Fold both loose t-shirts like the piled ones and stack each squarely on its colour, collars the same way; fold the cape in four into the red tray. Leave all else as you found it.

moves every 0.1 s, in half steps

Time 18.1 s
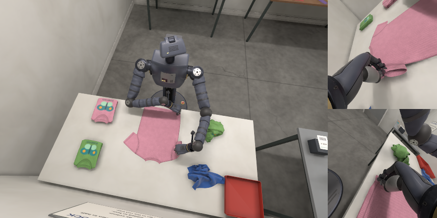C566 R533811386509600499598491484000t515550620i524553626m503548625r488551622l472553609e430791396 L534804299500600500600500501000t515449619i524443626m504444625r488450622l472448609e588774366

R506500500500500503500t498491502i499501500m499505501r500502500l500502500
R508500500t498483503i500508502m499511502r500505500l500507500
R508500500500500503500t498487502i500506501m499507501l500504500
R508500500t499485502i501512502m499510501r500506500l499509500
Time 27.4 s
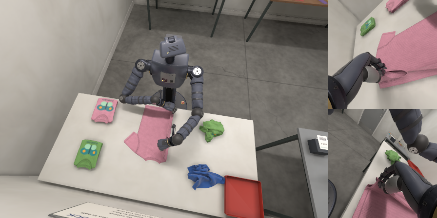C566 R523806387527596496595473484001t516540623i521556625m504557624r488552622l472554609e414792408 L502789305509600498600491504000t515449619i524443626m504444625r488450622l472448609e568767360

R486506503498500493500 L466518507496496496500
R486506506498500493500 L463518507497496497500
R486504506498500493500 L465518505497496497500
R487504505500500492500 L466518507496496496500
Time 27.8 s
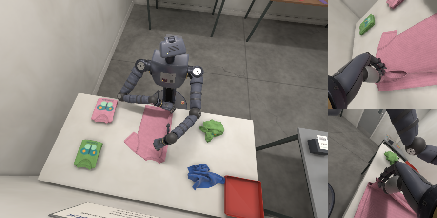C566 R520807388532594494593467485001t516540623i521556625m504557624r488552622l472554609e409793413 L495793306511599496599489507000t515449619i524443626m504444625r488450622l472448609e563768361

R487506502500500492500 L469520507497496494500
R489508503498500493500 L469522507498496496500
R489508503498500493500 L469522507497498497500
R489506503498500493500 L469522507496498496500
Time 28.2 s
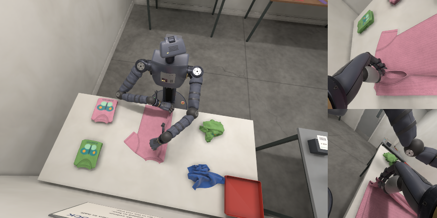C566 R518808388538592494591462485001t516540623i521556625m504557624r488552622l472554609e405794418 L488798307515599494598486510000t515449619i524443626m504444625r488450622l472448609e558769362

R490508505500500494500 L469522507497498494500
R490508505500500494500m500498500 L469524507497498494500
R490510505498500493500 L469524507497498494500
R490510505498500493500i500494498l500499500 L472524506
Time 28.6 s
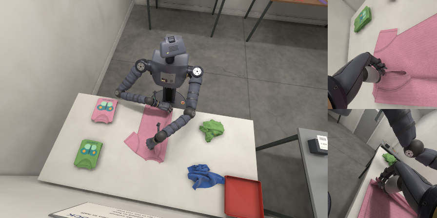C566 R516810389542590493589457485001t516540623i521556625m504556625r488552622l472554609e402794423 L481803308519598493598482512000t515448619i524443626m504444625r488450622l472448609e553770363

R492512503500500494500m501498499 L472524506496500496500
R492512503500500494500 L472528506497498494500
R492512503500500494500t500507498 L472528506497498494500e479492502
R492514503498500496500m500498499 L472528506497498494500e486484500
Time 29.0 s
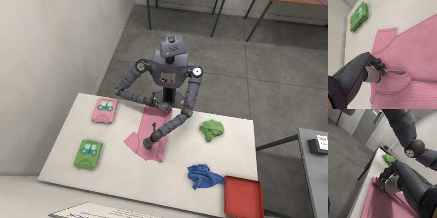C566 R514812390546588492587453485001t516540623i521556625m504556625r488552622l472553609e399794427 L475809310523597491597478513000t515448619i524443626m504444625r488450622l472448609e547769364

R493514502497500494500 L475528506e484486499
R493514502498500493500r500499500 L478528506497498497500e483490501
L486516503
hold
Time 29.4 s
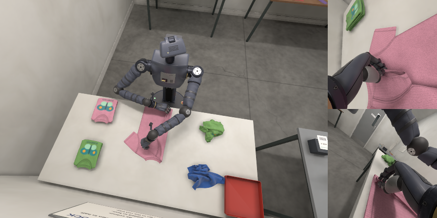C566 R512815390550586492585450486001t516540623i521556625m504556625r488551622l472553609e398794430 L471814311526596490596476515000t515448619i524443626m504444625r488450622l472448609e544767364

R501500501
hold
L500500500
hold
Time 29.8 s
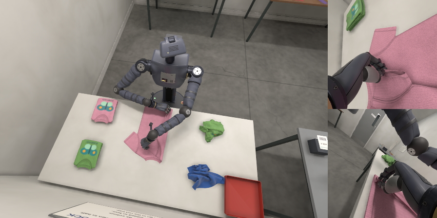C566 R513815390549586492585450486001t516540623i521556625m504556625r488551622l472553609e398794430 L471814311525596490596476515000t515448619i524443626m504444625r488450622l472448609e544767364

R503498500 L507494498
R516492498500500503500 L532478495501500501500e538488486
R528486496502500504500 L552464491502502504500e559484478
R531486496502500504500 L556464490502502504500
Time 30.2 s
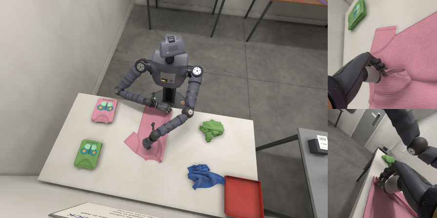C566 R515813390548587492586451486001t516540623i521556625m504556625r488551622l472553609e400795427 L476810310524596490596477514000t515448619i524443626m504444625r488450622l472448609e551765362

R527488498500500506500 L548470493503502506500
R517490499500500506500 L538478495503502506500
R513494501 L528486496502502504500
R511496500500500503500 L520490497502502504500
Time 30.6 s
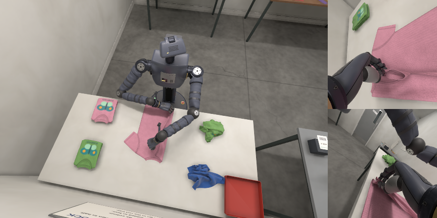C566 R520811389545589493588454485001t516540623i521556625m504556625r488551622l472553609e405797423 L485805308520597491597481512000t515448619i524443626m504444625r488450622l472448609e561765361

R506498500500500503500 L510496498
R500502500500500500500 L503504500501500499500
R496506502498500496500 L493512502498498496500
R492510503500500494500 L484522502497496494500
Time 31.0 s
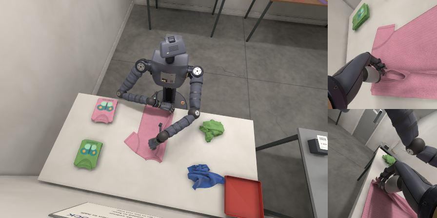C566 R520812389545589492588454485001t516540623i521556625m504556625r488551622l472553609e405798423 L486806308520597491597481512000t515448619i524443626m504444625r488450622l472448609e561766361

R490512505500500494500 L477532504498498493500
R486516506500500494500 L470542505497498492500
R485514505498500493500 L469540507497498494500
R489508503 L482524505
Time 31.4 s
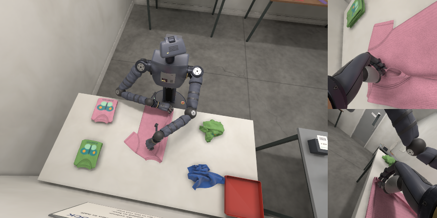C566 R518815390549587492585450486001t516540623i521556625m504556625r488551622l472553609e402797428 L480814309526596490596476514000t515448619i524443626m504444625r488450622l472448609e554768362

R497504500500500500500
hold
L500500500
hold
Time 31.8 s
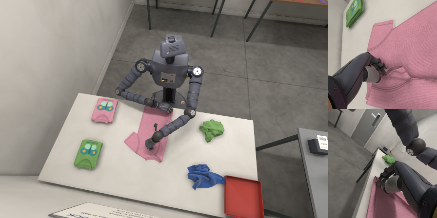C566 R517815390549587492585450486001t516540623i521556625m504556625r488551622l472553609e401797428 L480815309525596490596476514000t515448619i524443626m504444625r488450622l472448609e554768362

hold
hold
R501498501
hold
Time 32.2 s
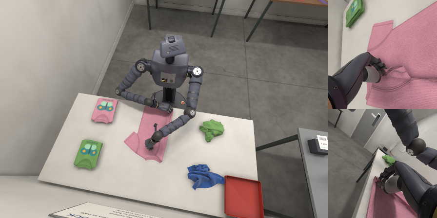C566 R517815390549587492585450486001t516540623i521556625m504556625r488551622l472553609e401797428 L480815309525596490596476514000t515448619i524443626m504444625r488450622l472448609e553768362

hold
hold
R503498500 L517480497502500504500
R503494500 L532460495504502507500
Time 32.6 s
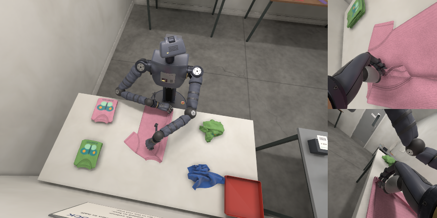C566 R517815390549587492585450486001t516540623i521556625m504556625r488551622l472553609e401797428 L482812309524597491596478514000t515448619i524443626m504444625r488450622l472448609e555768362

R504492498 L541452492505504510500
R506492500 L539454493505504510500
R504494501 L539458493505504510500
R504494501 L541460492505504510500
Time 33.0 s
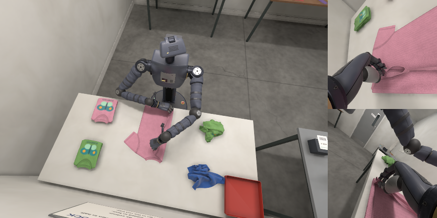C566 R518813390549587492585450486001t516540623i521556625m504556625r488551622l472553609e402797427 L490802308516598493598485510000t515448619i524443626m504444625r488450622l472448609e564766360

R506492500 L542464490505504510500e539488496
R507492498 L544464492505504510500
R507492498500500503500 L548466490506504508500
R510492498502500507500 L552468491504504507500
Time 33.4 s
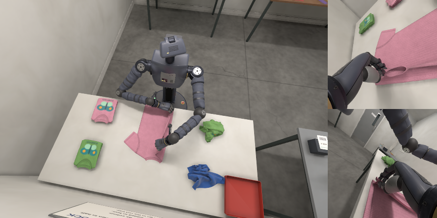C566 R520812390548587492586451486001t516540623i521556625m504556625r488551622l472553609e403797425 L500795306509600496599491507000t515449619i524443626m504444625r488450622l472448609e572764360

R510492498502500510500 L556468490503504506500
R513490498502500510500 L560470488504504507500
R511490497502500510500 L559472487504504507500
R510492498500500508500 L553476490504504507500
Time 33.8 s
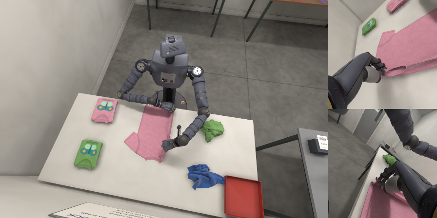C566 R522810389541591493590458485001t516540623i521556625m504556625r488551622l472553609e407798420 L512789303504600498600496503000t515449619i524443626m504444625r488450622l472448609e580763360

R507496498500500508500 L539482493502504507500
R506496500502500507500 L524488495503504506500
R500498500 L503498500500500500500
R496502502500500500500 L483508503497498494500
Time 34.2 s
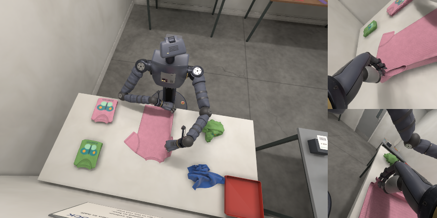C566 R522809389538592494591462485001t516540623i521556625m504556625r488551622l472553609e410797417 L516787303502600499600498502000t515449619i524443626m504444625r488450622l472448609e583762361

R493504502498500496500 L463518507495496490500
R490504502500500494500 L451522509497496489500
R487504502500500494500 L444528510495496490500
R487506502498500496500 L440532512495496490500
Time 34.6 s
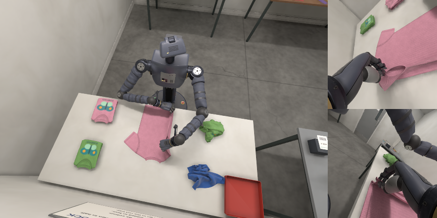C566 R520810389541591493590458485001t516540623i521556625m504556625r488551622l472553609e407797420 L505792304509599496599491505000t515449619i524443626m504444625r488450622l472448609e577763360

R489506503498500496500 L440534512495496490500e459502497
R489506503500500494500 L442534509494496492500e463500498
R490506502 L449534507496496493500
R490508502500500497500 L454534508496496493500
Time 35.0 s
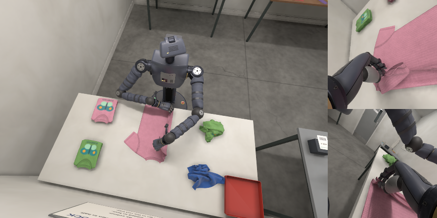C566 R518812390544590493588455485001t516540623i521556625m504556625r488551622l472553609e404797423 L494800306516599494598485508000t515449619i524443626m504444625r488450622l472448609e568764360

R490508502498500496500 L456534508496496493500
R492510503500500494500 L458536510496496493500
R492510503500500494500 L456540508496496493500
R492510503498500496500 L456542508496496493500
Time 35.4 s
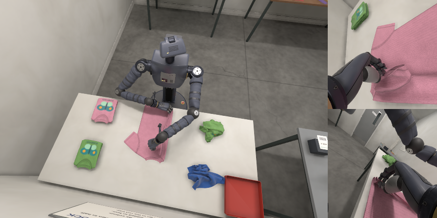C566 R516814390547588492587452486001t516540623i521556625m504556625r488551622l472553609e401796427 L484808308522597491597479512000t515448619i524443626m504444625r488450622l472448609e560766361

R492510503498500496500 L458544507496496493500
R493510502 L462540505496496493500
R496506502500500497500 L476524505
L493508502
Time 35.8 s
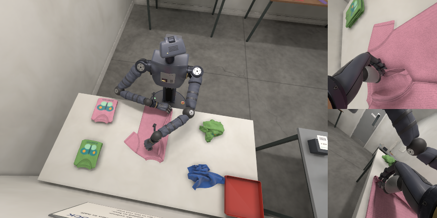C566 R515815391550586492585450486001t516540623i521556625m504556625r488551622l472553609e400796429 L478815309526596490596476514000t515448619i524443626m504444625r488450622l472448609e551767362

hold
hold
hold
R500500500 L499500501
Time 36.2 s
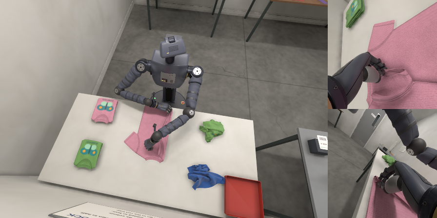C566 R515815391549587492585450486001t516540623i521556625m504556625r488551622l472553609e399796429 L478815309526596490596476514000t515448619i524443626m504444625r488450622l472448609e552767362

hold
hold
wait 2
R500500500500500503500t500506498 Lt506475484i495524489l500499500
R500498500502500507500t500501499i500498499m500501500r499504500l500504500 L499500499t503487493i496515493m500506497r499496500l500496500
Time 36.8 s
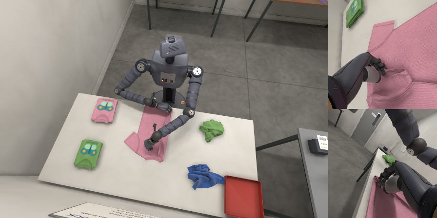C566 R515815391548587492586451486001t516540623i521556625m504556625r488551622l472553609e400796429 L478815309526596490596476514000t515449619i524443626m504444625r488450622l472448609e552767362

R499498501502500507500t500495501i500503500m500504500r500508500l500505500 L497500500t501507502i497503498m500499499r499492500l500493500
R497498500502500507500t499493501i500505500m500505500l500509500 L496498502t501517505i498498500m500497501r500491500
R496498502502500507500t500490501i500509500m500508500r500508499l499510500 L493498502t502524506i498494500m501492501r500491500l500492500
R496498502500500508500t500493501i500506501m500504501r500507500l500507500 L493498502t502523505i498496499m501495500r500495500
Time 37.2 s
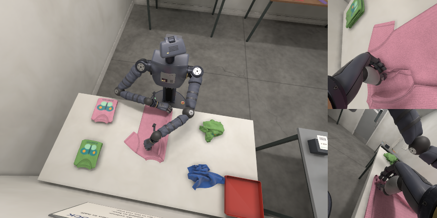C566 R514815391543590493589456485015t515532624i521562625m504562625r488560621l472563609e400795427 L477815309526596490596476514011t515466624i521440626m504439625r487440622l472439609e551767362

R493498502500500508500t500494500i500506500m500505500r500508500l500507500 L493500502t500514501i499492499m500493500r500493500l500492500
R493498502502500507500t500496500m500503500r500506500l501505500 L492500500t500502500i500497500m500498500r500497500l500496500
R492498500502500507500t500495500i500504500m500505500r500506500l500506500 L490498502t500503499i500494500m500494500r500493500l500492500
R490496502502500507500l500504500 L489498503m500496500
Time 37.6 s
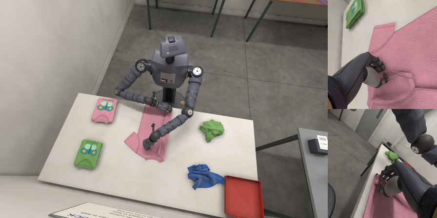C566 R512815391538592494591461485026t515526624i521567625m504567625r488568622l472570609e400794426 L475815309526596490596476514025t515474624i521434625m504433625r487433622l472431609e549767363

R486496503502500510500t500497500i500503500m500504500r500504500l500503500 L486498503501500501500i500496500m500495500r500495500l500494500
R483498503500500511500t500497500i500503500m500503500r500503500l500503500 L482498505502500504500t500503500i500496500m500497500r500496500e492488500
R476498505502500513500 L476496505502498507500e491484497
R472498506503500511500t500497500i500503500m500502500r500502500l500503500 L475494506502498507500t500503500m500498500r500498500l501498500e490482496
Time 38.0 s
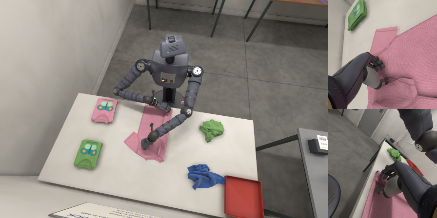C566 R508814392530595495594469484032t515523624i521570625m504571625r488571622l472573609e398791425 L470814310522597491597479515032t515477624i521429625m504429625r487428622l472427609e547765363

R466496507503500511500 L478494506502500507500i500499500e493488499
R462496505502500513500t500498500m500502500r500502500 L483492503502500507500i500499500m500498500r500499500l500498500e499490499
R461492504503502511500r500501500 L493490504503500508500r500499500
R459488503502502510500t500499500i500501500r500501500l500501500 L502484504505502510500t500501500i500498500r500498500l500498500
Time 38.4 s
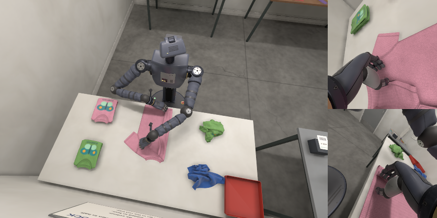C566 R499813393522597496596477483036t515521624i521572625m504573625r487573622l472575609e394786427 L467812312517598493598484514035t515478624i521428625m504427625r487427622l472425609e546763362

R452482499500504508500t500499500 L507478507505502510500m500499500l500499500
R446478496503504508500t500499500i500502500m500501500r500501500l500502500 L509474514505502510500t500502500m500499500l500499500
R442470495503504508500t500499500 L510468518505502510500m500499500l500499500
R439466492503504508500t500498500m500502500r500502500 L512462519505502510500i500499500m500499500r500499500
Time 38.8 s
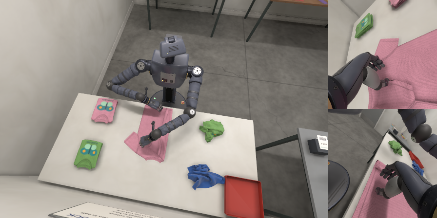C566 R487807392516599497597484480038t515520624i521574625m504574625r487574622l472577609e387778431 L469806314509599496599491512038t515480624i521427625m504426625r487426622l472424609e553763361

R433462489502506510500m500501500r500501500 L516458524505502510500m500499500l500499500
R429458488500506508500i500501500m500501500r500501500l500501500 L519454526506502511500t500501500i500499500m500499500r500499500l500499500
R426454488502504507500r500501500 L521450528506504511500m500499500r500499500l500499500
R427454487503504508500 L519450526505502510500
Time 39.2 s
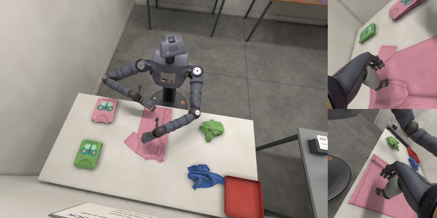C566 R471798390510599497596489476041t515519624i521575625m504575625r487575622l472577609e380767439 L473796320501600499600499510040t515481624i521425625m504425625r487425622l472423609e562763360

R453470491 L513468518
hold
hold
hold
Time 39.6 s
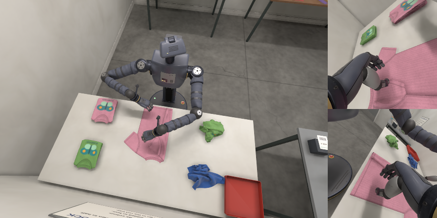C566 R467796389508600498596491475041t515519624i521575625m504575625r487576622l472577609e378763442 L474793322500600500599500510040t515481624i521425625m504425625r487424622l472423609e565763360

R462500491500502500500 L516500512500504500500
R425500484500504503500 L532500527500506500500
R412500480500504503500r500499500 L535500536500506500500
R416500476501504501500 L531498537501506499500e541502503
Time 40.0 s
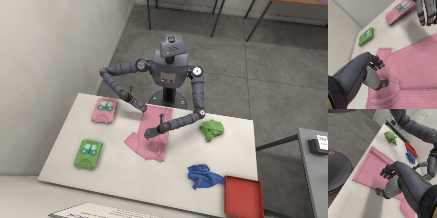C566 R452796385507600498596492473041t515519624i521575625m504575625r487575622l472577609e376759450 L479793328500600499600500506040t515481624i521425625m504425625r487424622l472423609e571765360

R421500470501504501500 L528500540501508499500
R428500465500506503500t500501500l500499500 L524500542500508500500r500501500
R437500462500506503500i500499500 L523502546501506501500m500501500
R444500458500504503500 L521500547501506501500
